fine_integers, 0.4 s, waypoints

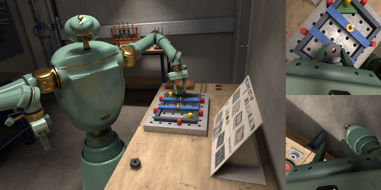R 365 -360 172, 1 0 -100, -100 1 -1, 50. L 342 419 117, 36 -19 -91, -44 -90 1, 47. Base. Camera 1194 -438 674, -75 51 -42, 60 79 -10
36463,-35957,17210,-22039,22275,-99,4977,34222,41880,11660,29016,-6653,6165,4688,0,0,0

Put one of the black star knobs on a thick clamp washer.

36553,-35867,17191,-22062,22342,-28,4977,34601,41504,11381,29050,-6651,6102,3842,34,-29,-2
